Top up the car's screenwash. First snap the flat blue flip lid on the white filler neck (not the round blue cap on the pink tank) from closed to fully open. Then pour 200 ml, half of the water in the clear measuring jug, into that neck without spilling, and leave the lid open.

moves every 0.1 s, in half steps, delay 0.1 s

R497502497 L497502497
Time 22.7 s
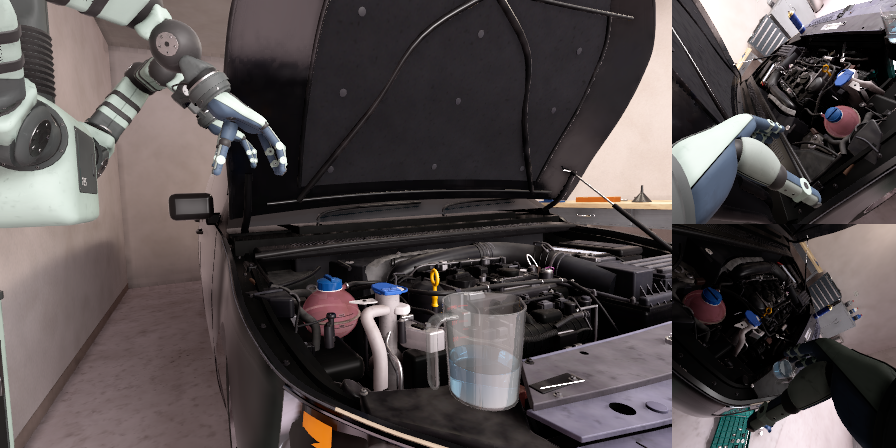C504 R461487400500600500592500540080t513490603i518589604m503590605r489590602e416439325 L432476488500600501408500461081t513510603i518411604m503411605r489410602e358409513

R498500495
R497500492
Re511486524 L497498492e501522513
R498498490e510490528 Le496528514
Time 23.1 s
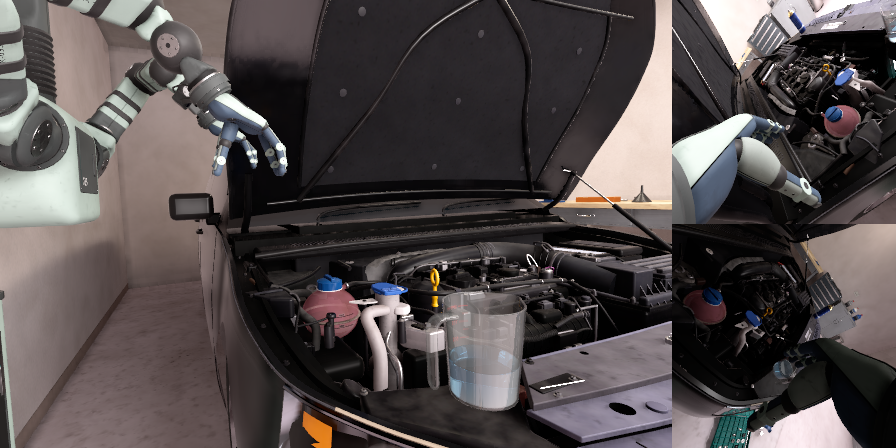C504 R461487400500600499592500540080t513490603i518589604m503590605r489590602e416438325 L432476489500600500408500461081t513510603i518411604m503411605r489410602e358409514

Re509490530 Le496532514
Re510488533 L498498495e496532514
Re510492533 Le497536512
R497500497e507496534 L499500497e496540509
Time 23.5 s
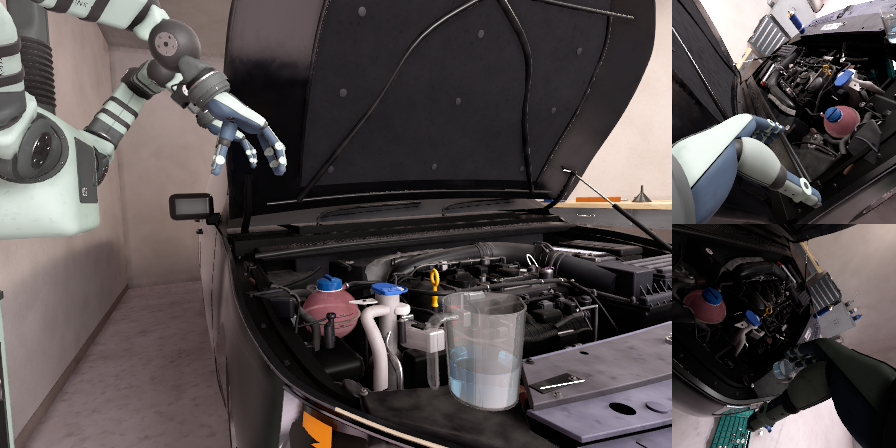C504 R461487399500600500592500540080t513490603i518589604m503590605r489590602e415441326 L431476488500600500408500462081t513510603i518411604m503411605r489410602e356413513

R497500497e507498535 Le494542508
Re505498535 Le495544507
Re505500535 Le498544506
Re505502535 Le498544504
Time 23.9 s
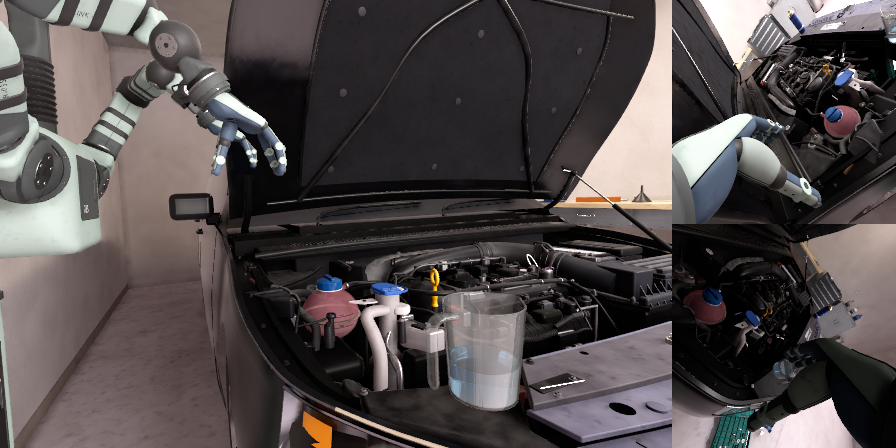C504 R461487400500600499592500540080t513490603i518589604m503590605r489590602e413446327 L432476488500600500408500461081t513510603i518411604m503411605r489410602e353419511

Re504502536 Le498544504
Re504502536 Le499542502
R497500497e504502536 Le500542500
Re503502538 Le502542501
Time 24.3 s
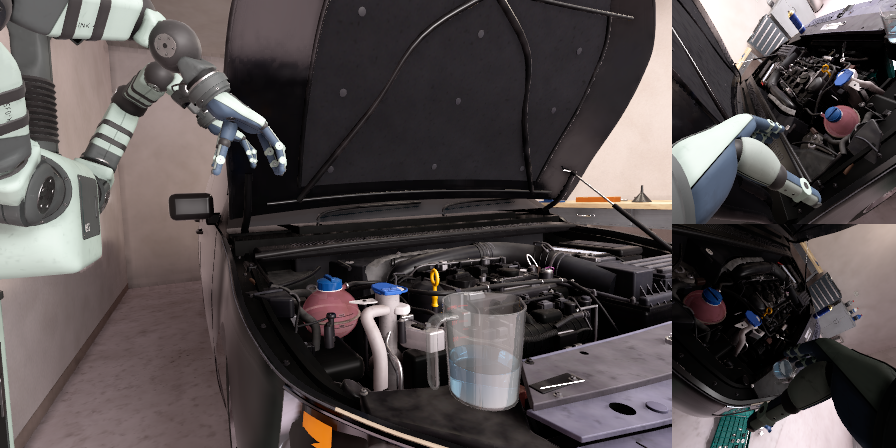C504 R462487400500600500592500540080t513490603i518589604m503590605r489590602e412451329 L432476488500600500408500461081t513510603i518411604m503411605r489410602e351426508

Re504502536 Le504540500
Re504502536 Le504536500
Re505500535 Le506532502
R498504495e506498533 L498502495e507528505
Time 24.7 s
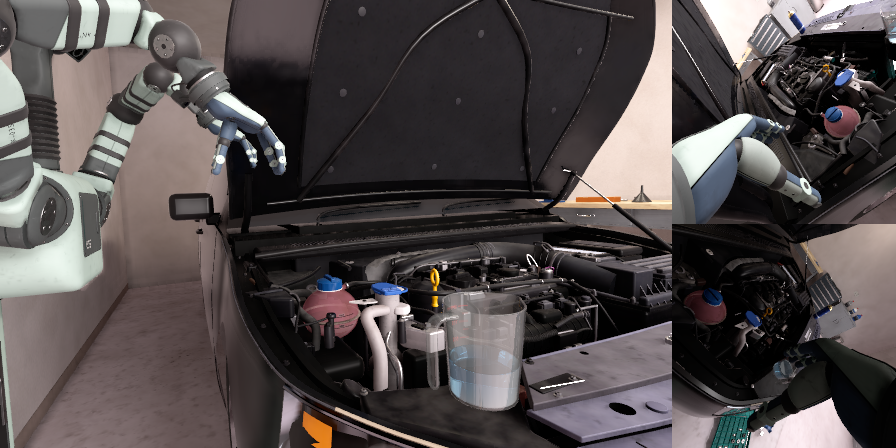C504 R461487400500600499592500540080t513490603i518589604m503590605r489590602e410455332 L432476488500600500408500462081t513510603i518411604m503411605r489410602e349433504

Re506494531 Le508524508
hold
Re510490528 L497502497e510516513
hold
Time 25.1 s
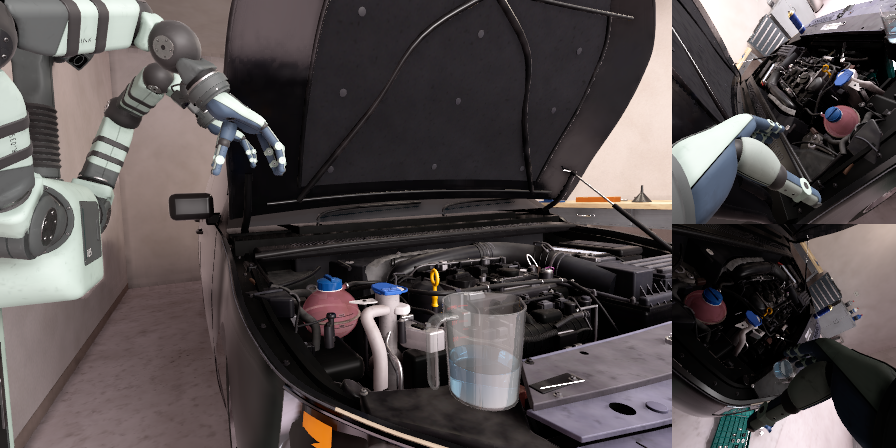C504 R461487400500600499592500539080t513490603i518589604m503590605r489590602e409457333 L432476488500600500408500461081t513510603i518411604m503411605r489410602e349436502

hold
hold
hold
hold
R497512497e511494526 L500510496e510518517
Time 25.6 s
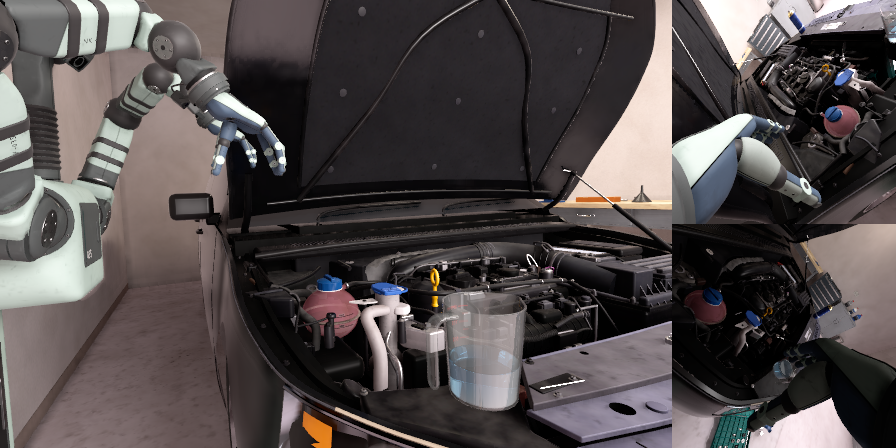C504 R461487400500600499592500539080t513490603i518589604m503590605r489590602e409457333 L431476488500600501408500461081t513510603i518411604m503411605r489410602e349437502

R497526497e511510526 L500526496e511534515
R500540496e511524524 L500542496e510548517
R500552496e512532523 L500552496e508552521
R498554495e513532521 L497550497e510552522
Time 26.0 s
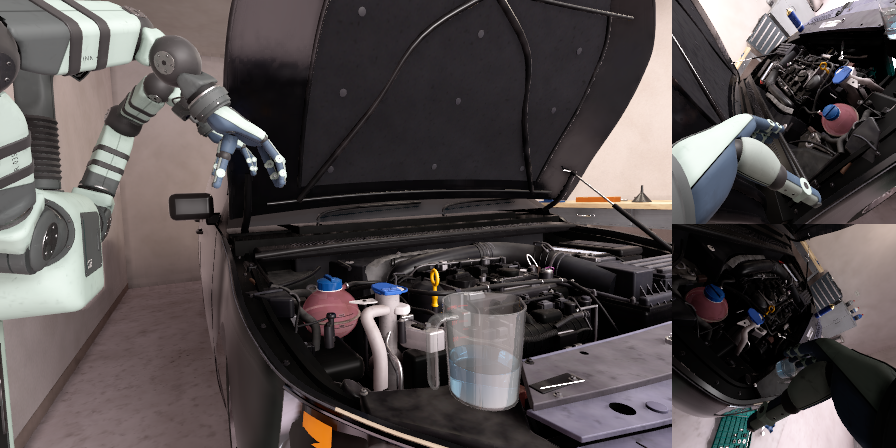C504 R462495400500600499592500540080t513490603i518589604m503590605r489590602e409465333 L432484488500600500408500462081t513510603i518411604m503411605r489410602e349444502

R498548495e510528522 L497546497e509550519
R497540497e510524524 L497540497e508550517
R497540497e511526524 L497540497e509550515
R498538495e511526526 L498538495e509550515
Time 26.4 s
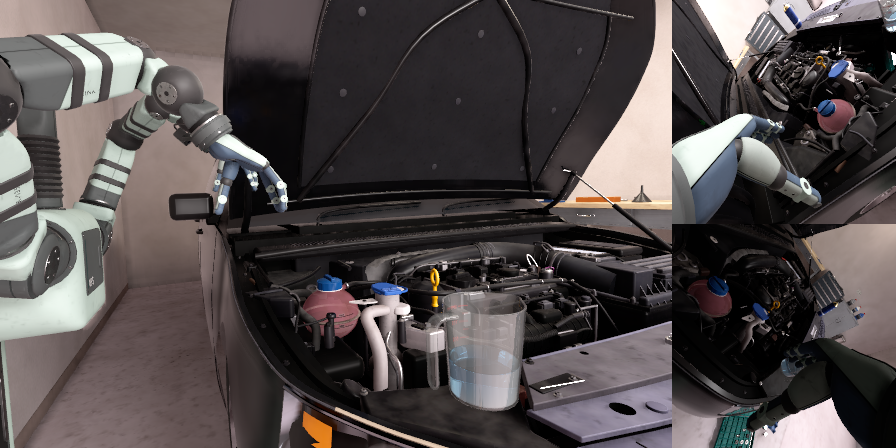C504 R461504400500600500592500539080t513490603i518589604m503590605r489590602e409472333 L431493488500600500408500462081t513510603i518411604m503411605r489410602e349451502

R500528496e508520527 L500528496e509544510
Re508502527 Le509528510
R497504497
hold
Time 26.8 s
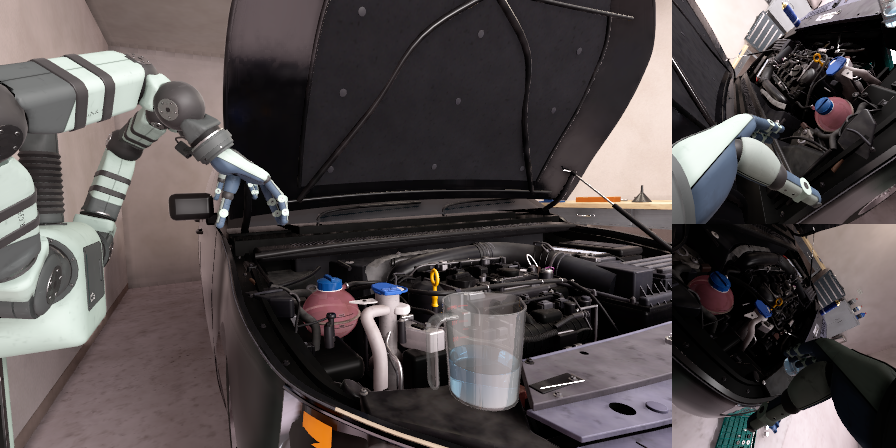C504 R462508400500600500592500539080t513490603i518589604m503590605r489590602e409478334 L432497488500600500408500461081t513510603i518411604m503411605r489410602e349458501

hold
hold
R513508501508500497500
R528514505516502494500
R542522509521506492500
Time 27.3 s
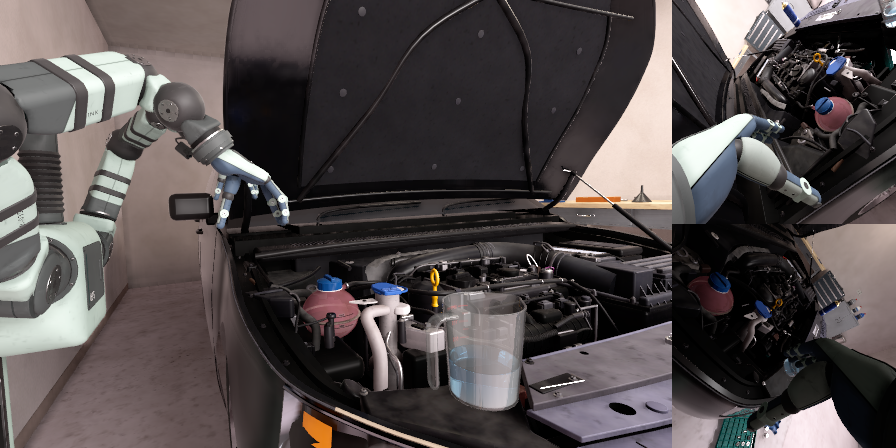C504 R463509400501600501592498540080t513490603i518589604m503590605r489590602e409479333 L431497488500600500408500462081t513510603i518411604m503411605r489410602e349458501

R553526514524508489500
R559530519530508486500
R561530519530506485500
R559530519530506485500
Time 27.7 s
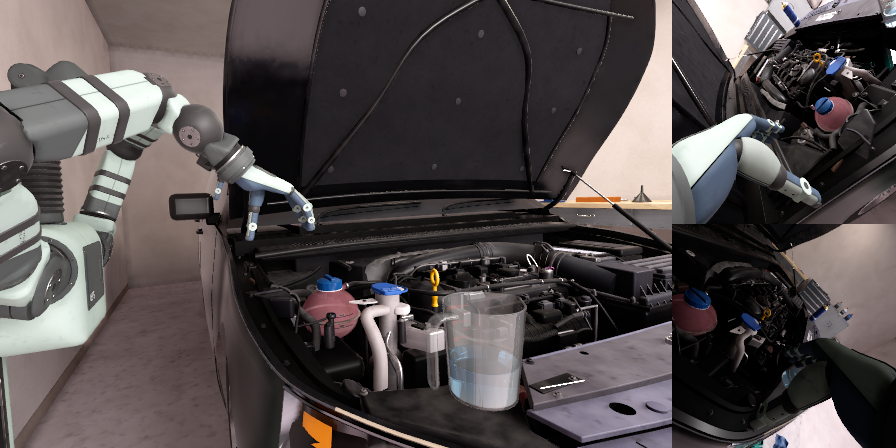C504 R474514405509598519593485534080t513490603i518589604m503590605r489590602e414487329 L432497488500600500408500462081t513510603i518411604m503411605r489410602e349458502

R559532519532508485500
R562532518532508485500
R561532519530508485500
R561532519530508485500
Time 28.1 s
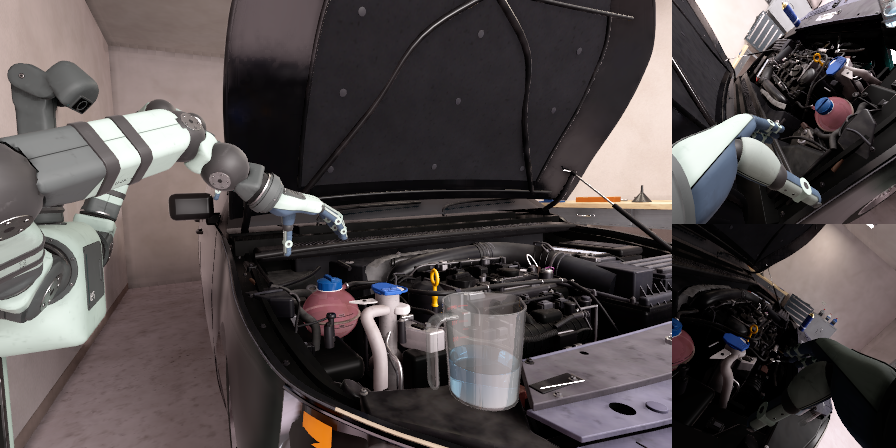C504 R488520411520589540592468524080t513490603i518589604m503590605r489590602e418497326 L432497488500600501408500461081t513510603i518411604m503411605r489410602e349458502

R561532519530506485500
R561532519530506485500
R561534519530508486500
R560534521532508485500
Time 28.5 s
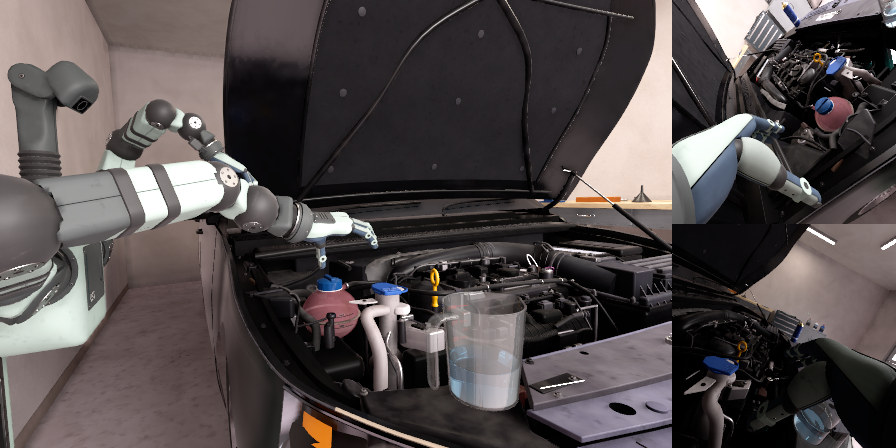C504 R502526417531575558589455510080t513490603i518589604m503590605r489590602e423504326 L432497488500600501408500461081t513510603i518411604m503411605r489410602e349458502

R560534523532506485500
R562538524530506485500
R562542528530508485500
R559554536527506488500
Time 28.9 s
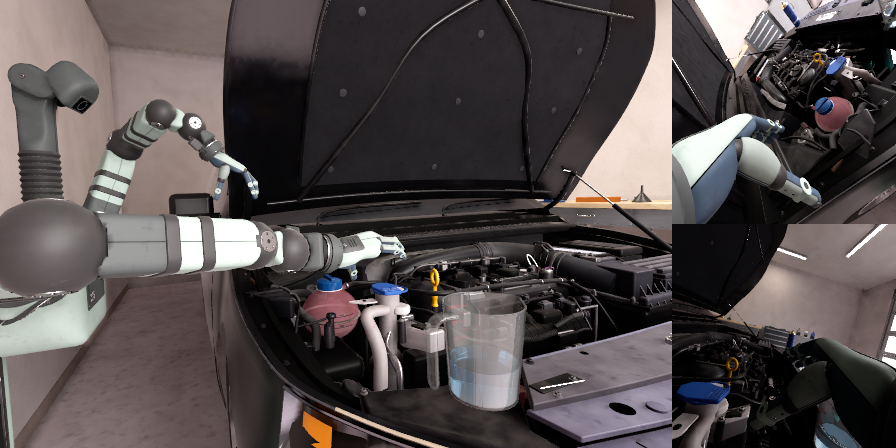C504 R516532423541557571584446494080t513490603i518589604m503590605r489590602e431510332 L432497488500600501408500461081t513510603i518411604m503411605r489410602e349458502

R551562539520504489500e566546591
R538558533514502493500
R526550526508502497500
R516538520
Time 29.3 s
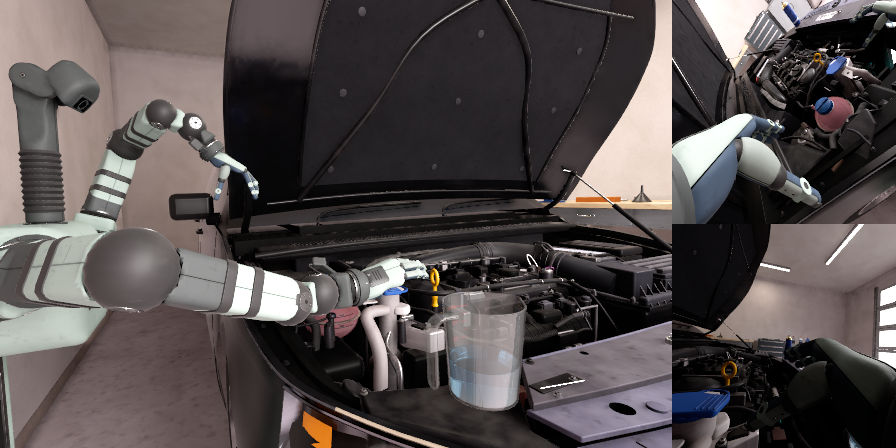C504 R528544431547543577580442483080t513490603i518589604m503590605r489590602e441518346 L432497488500600500408500461081t513510603i518411604m503411605r489410602e349458502

R510530513
R504516506
hold
hold
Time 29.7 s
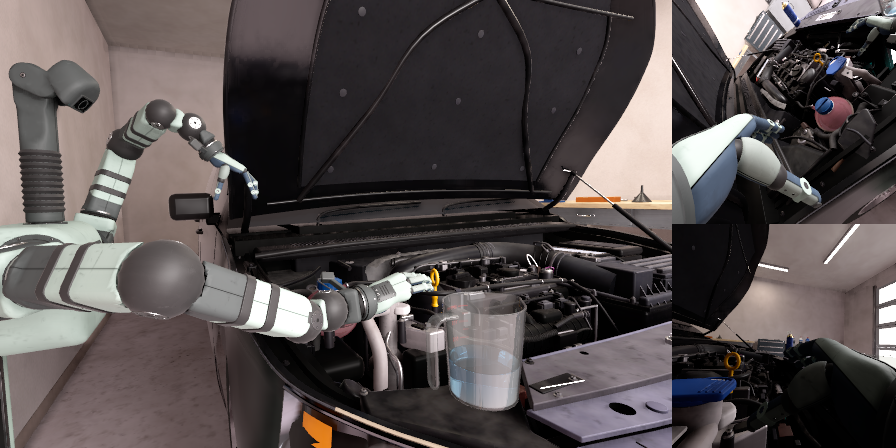C504 R531550435548542577580442482080t513490603i518589604m503590605r489590602e444521352 L431497488500600501408500461081t513510603i518411604m503411605r489410602e349458502

hold
R503506514
R506508531
R509508536 L499502497
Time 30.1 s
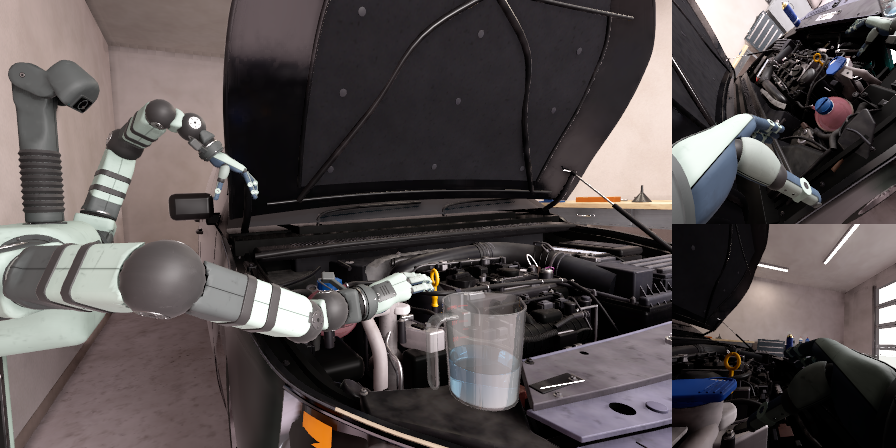C504 R532550437548542577579442482080t513490603i518589604m503590605r489590602e445522353 L431497488500600501408500461081t513510603i518411604m503411605r489410602e349458502

R508506532
R504504526
R502502520
R501500513
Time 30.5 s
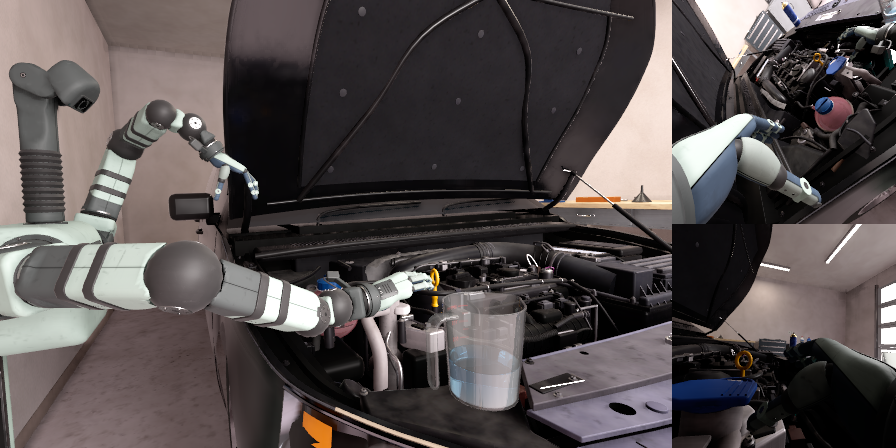C504 R534552444548542577580442482080t513490603i518589604m503590605r489590602e447523360 L432497488500600500408500461081t513510603i518411604m503411605r489410602e349458502

R500500511
R501496503
R498490499
R498482499
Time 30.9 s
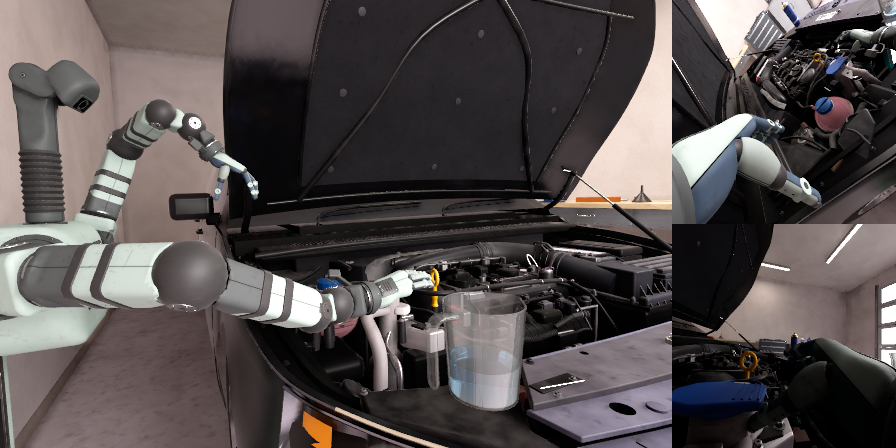C504 R534551447548542577579442482080t512489603i518589604m503590605r489590602e448523363 L431497488500600501408500461081t513510603i518411604m503411605r489410602e349458502

R497478501
R495472502t502501501
R493470506t503502501
R493466512t504502501
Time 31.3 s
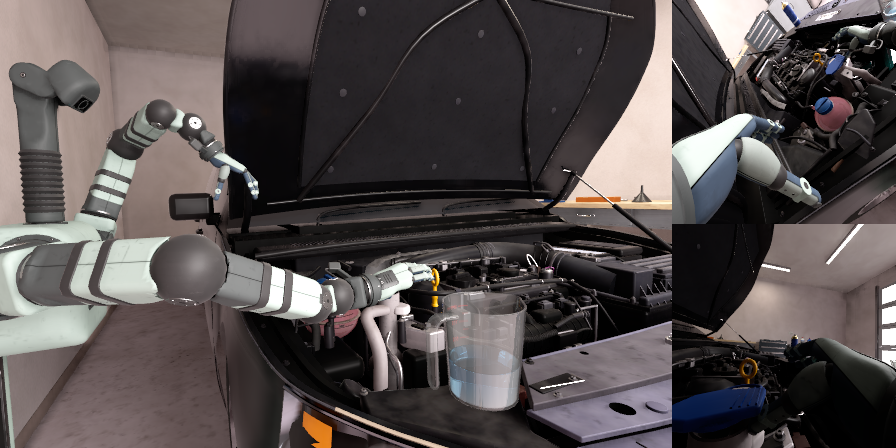C504 R534547447548542577579442482080t510488603i518589604m503590605r489590602e447520362 L432497488500600501408500462081t513510603i518411604m503411605r489410602e349458502

R491462516
R490460518
R487460521t500499500
R485466526t499499500
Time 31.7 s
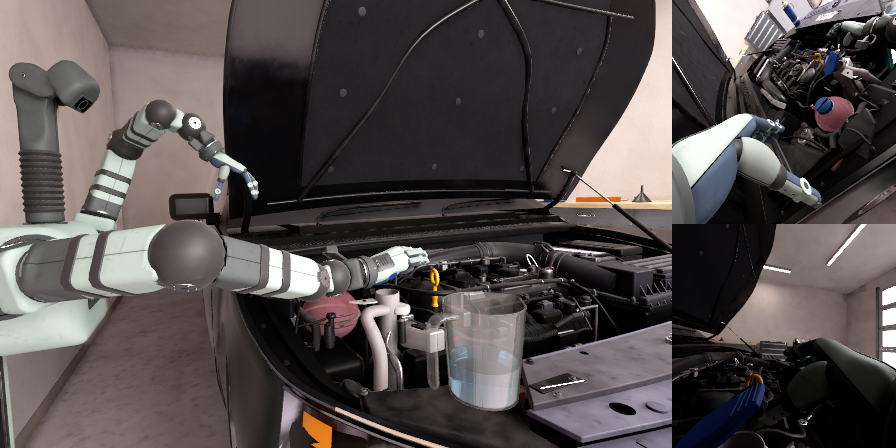C504 R533538452548542577579442482080t514490604i518589604m503590605r489590602e447516363 L431497488500600500408500461081t513510603i518411604m503411605r489410602e349458502

R483470530
R482476532
R481480533e508502549
R482488532e508508549
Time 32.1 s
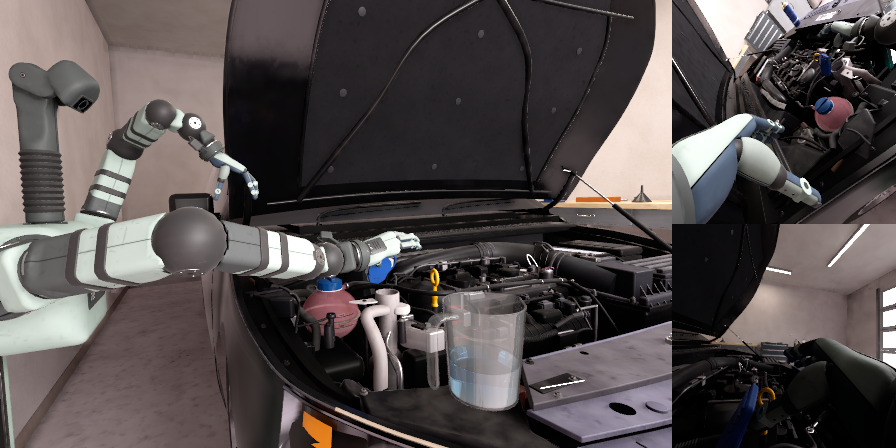C504 R530532458548542577579442482080t512489603i518589604m503590605r489590602e447512366 L431497488500600500408500462081t513510603i518411604m503411605r489410602e349458502

R483494530502500501500
R485498524
R490500518
R493502512
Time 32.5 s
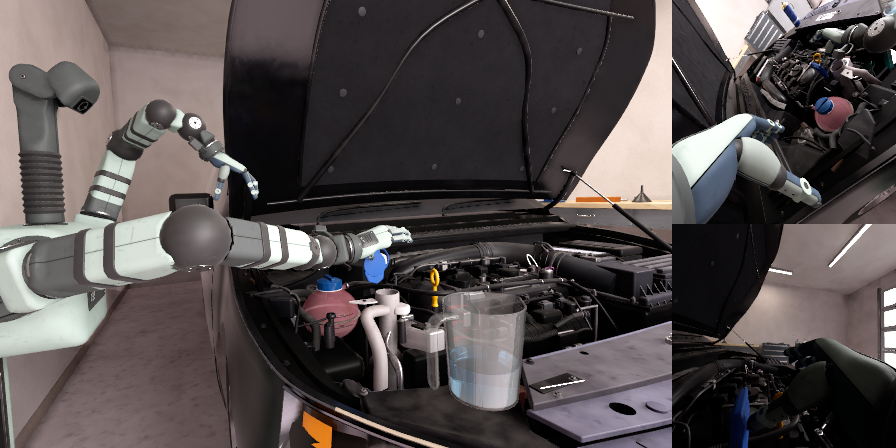C504 R527529466548542577579442482080t512489603i518589604m503590605r489590602e448512370 L431497488500600500408500461081t513510603i518411604m503411605r489410602e349458501

R493502506
hold
Rt502499500
hold
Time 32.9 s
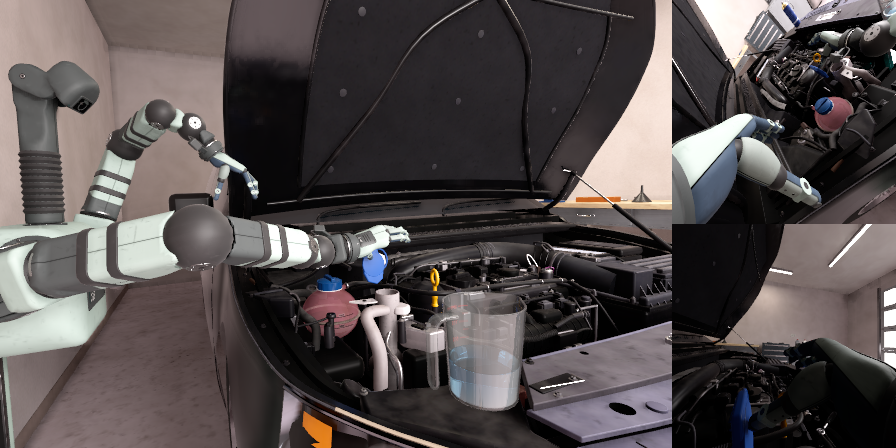C504 R526529467548542577579442482080t511490603i518589604m503590605r489590602e448511372 L432497488500600501408500462081t513510603i518411604m503411605r489410602e349458501

hold
R494498482t503498500
R494492463
R495486435
R491484418502502501500t499500500
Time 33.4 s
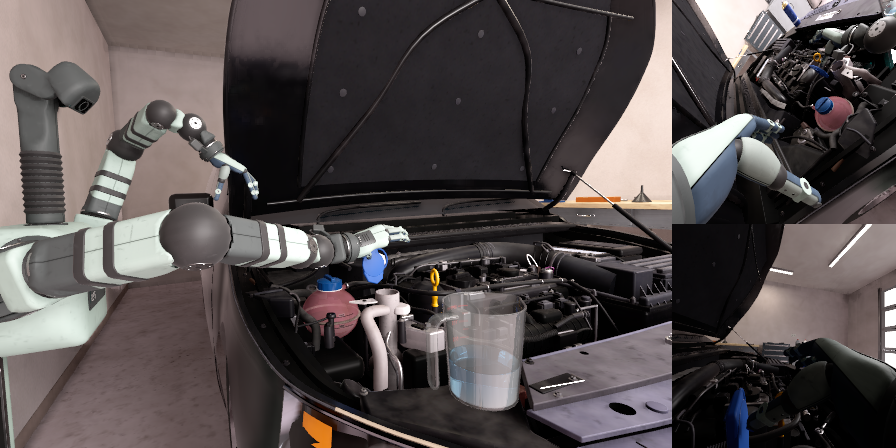C504 R526529464548542577580442482080t513489603i518589604m503590605r489590602e447511368 L431497489500600500408500461081t513510603i518411604m503411605r489410602e349458502

R490488407507502503500
R488494401511504505500
R484504400516508504500
R479510400519508506500e481528447
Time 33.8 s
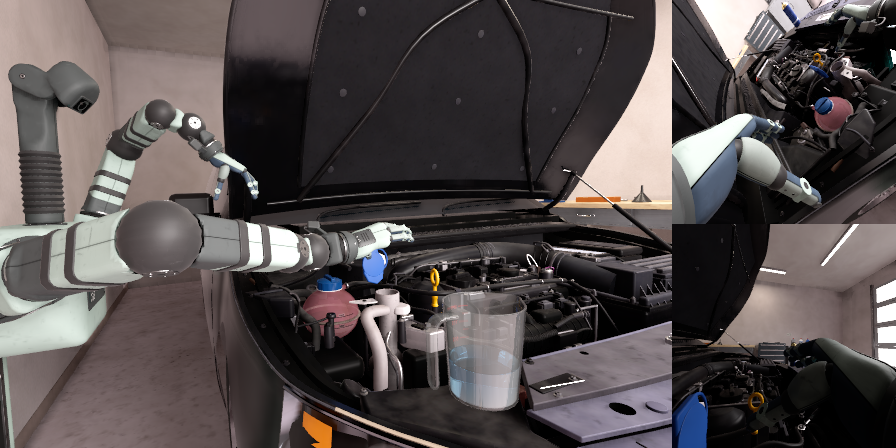C504 R524526446549539578580445477080t513489603i518589604m503590605r489590602e442510352 L431497488500600501408500462081t513510603i518411604m503411605r489410602e349458501

R477516401522510509500
R477520401524510510500
R476520403527510509500
R478522404527510509500
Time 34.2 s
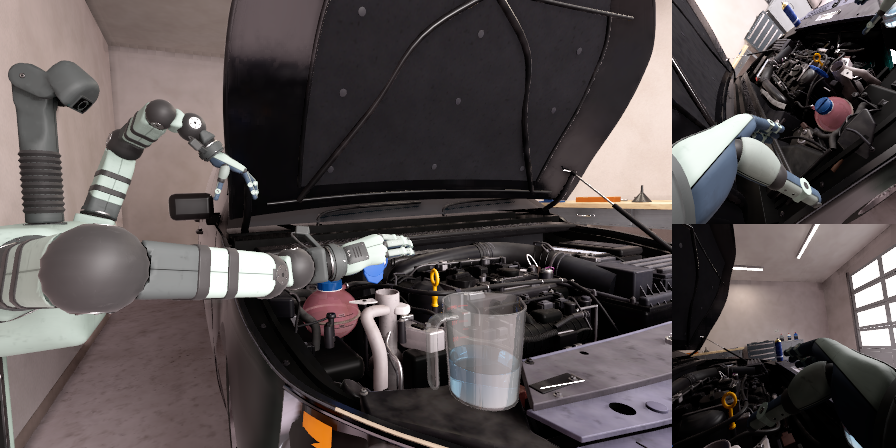C504 R519528425552530580581455463080t513489603i518589604m503590605r489590602e434516335 L431497488500600500408500462081t513510603i518411604m503411605r489410602e349458502

R480528403527512509500
R484534404526512511500
R490538407526510511500
R495544409527510509500
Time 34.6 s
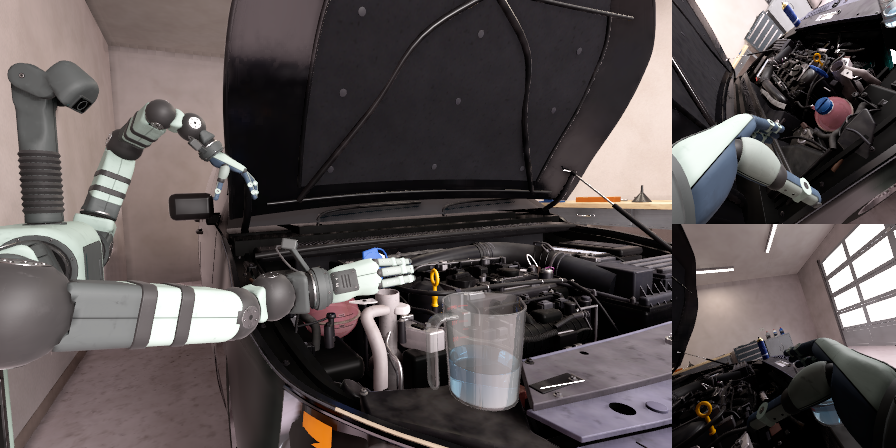C504 R515533405558518580580470449080t513489603i518589604m503590605r489590602e424523323 L431497488500600500408500462081t513510603i518411604m503411605r489410602e349458502

R499548410527512509500
R500550413525512508500
R501546420522510509500
R501542431520508509500
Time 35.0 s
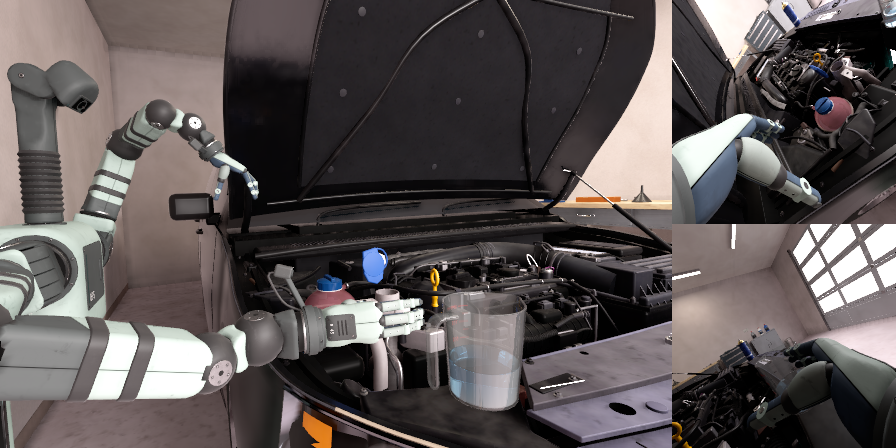C504 R515543386563506577577487438080t513489603i518589604m503590605r489590602e416527317 L431497488500600500408500462081t513510603i518411604m503411605r489410602e349458502

R502532444517508505500
R501526457514506504500
R500516474
hold
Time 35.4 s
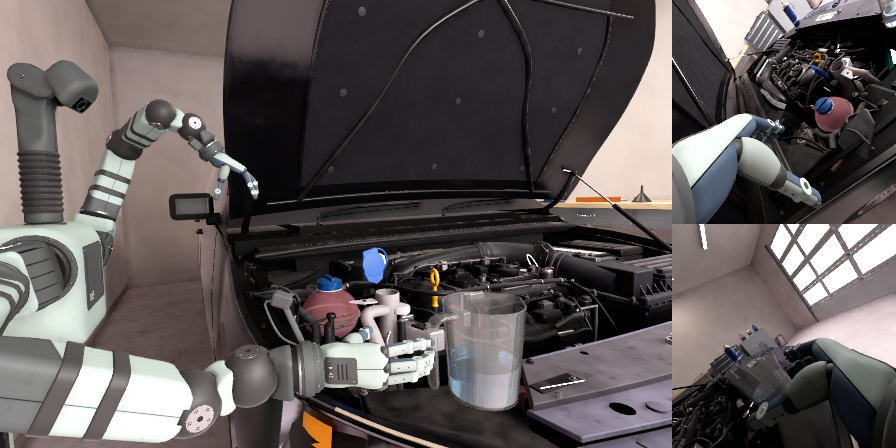C504 R516550374567500574574499433080t513489603i518589604m503590605r489590602e413529315 L431497488500600500408500462081t513510603i518411604m503411605r489410602e349458502

hold
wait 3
R498502495
hold
hold
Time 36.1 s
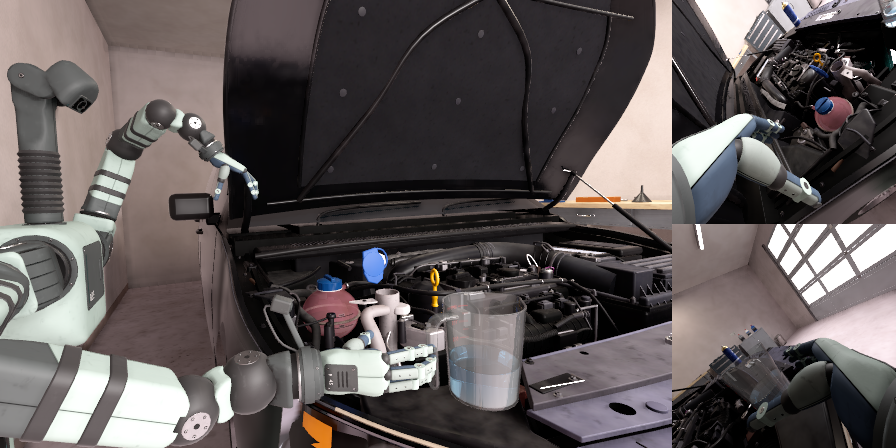C504 R516550373567500574574500433080t513489603i518589604m503590605r489590602e413529315 L431497488500600500408500461081t513510603i518411604m503411605r489410602e349458502

hold
Rt504502501i500502499
Rt528520501i501511495m500507499r500503499
Rt548546491i503519490m500517496r499510496
Rt546569474i504528480m500532486r497520490
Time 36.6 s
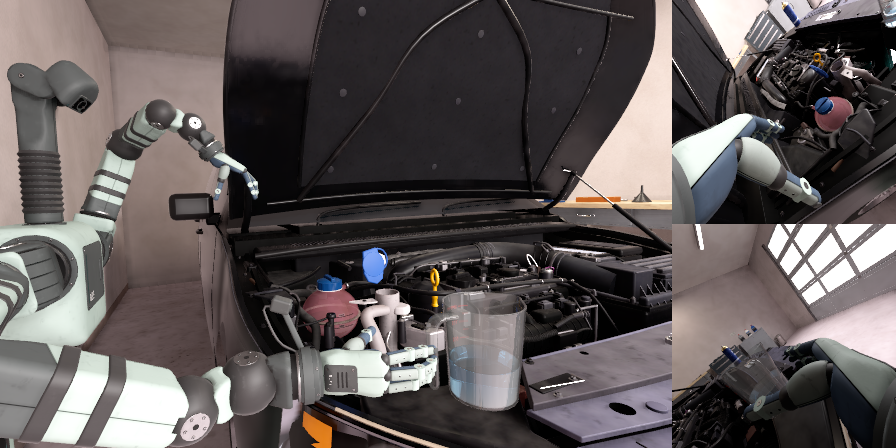C504 R516550372568500574574500432080t528498605i518594602m503593605r489591602e412529315 L431497488500600500408500461081t513510603i518411604m503411605r489410602e349458502

Rt516576461m500531483r497523486
Rt490558466m500517490
Rt482533480m500508493r498513489
Rt492510493
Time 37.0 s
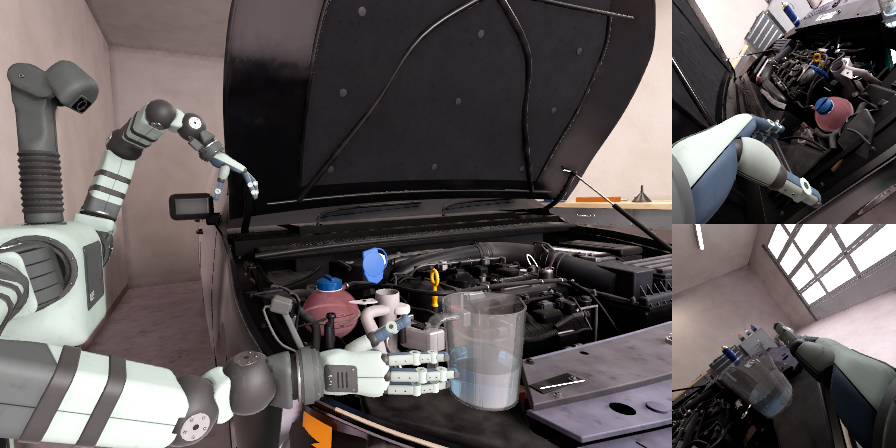C504 R516550372567500574574500433029t558578568i521616587m503625590r486615588e412529315 L431497488500600500408500461081t513510603i518411604m503411605r489410602e349458502

Rt496503500i500488506m501495503r499501499
Rt500499501i499468509m501473512r501484510
Rt501497502i498457503m501454509r503462512
Rt501497502i498466496m500456501r503454504
